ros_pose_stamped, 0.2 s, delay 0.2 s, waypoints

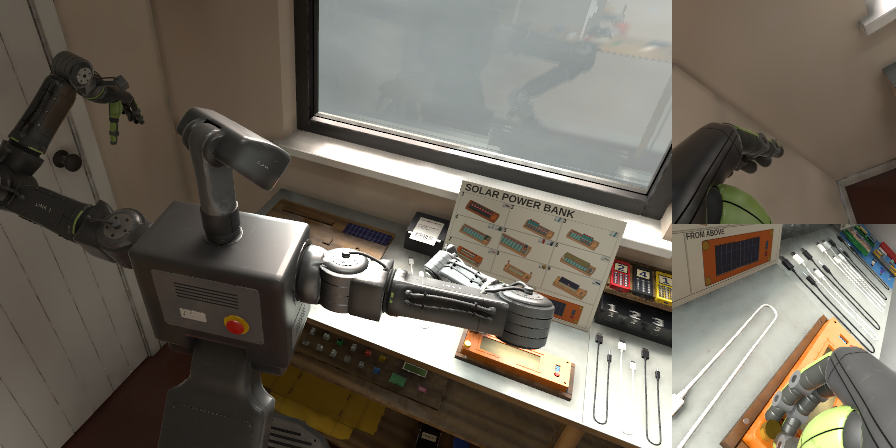R 284 -513 45, 1 -3 -100, 2 -100 3, 0, tips 9 42 122, 23 58 125, 6 52 123, -10 43 57, -22 41 52. L 399 444 396, 0 0 -100, -100 0 0, 96, tips 15 12 123, 21 -106 124, 4 -106 125, -13 -107 122, -28 -104 102. Base. Camera -596 -346 1006, 77 17 -62, 24 -97 3
right_pose: {position: {x: 0.2843, y: -0.5129, z: 0.0447}, orientation: {x: 1.000, y: 0.010, z: 0.003, w: 0.015}}
right_gripper: {position: 0.0000}
right_thumb: {thumb_x: 0.0090, thumb_y: 0.0415, thumb_z: 0.1223}
right_index: {index_x: 0.0233, index_y: 0.0577, index_z: 0.1251}
right_middle: {middle_x: 0.0059, middle_y: 0.0521, middle_z: 0.1234}
right_ring: {ring_x: -0.0101, ring_y: 0.0425, ring_z: 0.0569}
right_little: {little_x: -0.0219, little_y: 0.0410, little_z: 0.0515}
left_pose: {position: {x: 0.3995, y: 0.4445, z: 0.3956}, orientation: {x: -0.707, y: 0.707, z: 0.000, w: 0.000}}
left_gripper: {position: 0.0960}
left_thumb: {thumb_x: 0.0151, thumb_y: 0.0120, thumb_z: 0.1231}
left_index: {index_x: 0.0211, index_y: -0.1056, index_z: 0.1242}
left_middle: {middle_x: 0.0040, middle_y: -0.1062, middle_z: 0.1253}
left_ring: {ring_x: -0.0125, ring_y: -0.1069, ring_z: 0.1215}
left_little: {little_x: -0.0281, little_y: -0.1044, little_z: 0.1022}
base: {forward: 0.0000, left: 0.0000, turn_left: 0.000}

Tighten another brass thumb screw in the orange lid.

right_pose: {position: {x: 0.2887, y: -0.5104, z: 0.0467}, orientation: {x: 1.000, y: 0.025, z: 0.004, w: 0.013}}
right_gripper: {position: 0.0168}
right_thumb: {thumb_x: 0.0155, thumb_y: 0.0294, thumb_z: 0.1243}
right_index: {index_x: 0.0234, index_y: 0.0643, index_z: 0.1251}
right_middle: {middle_x: 0.0064, middle_y: 0.0637, middle_z: 0.1254}
right_ring: {ring_x: -0.0101, ring_y: 0.0396, ring_z: 0.0645}
right_little: {little_x: -0.0208, little_y: 0.0394, little_z: 0.0582}
left_pose: {position: {x: 0.4001, y: 0.4453, z: 0.3951}, orientation: {x: -0.707, y: 0.707, z: 0.000, w: 0.000}}
base: {forward: -0.0001, left: -0.0003, turn_left: 0.000}
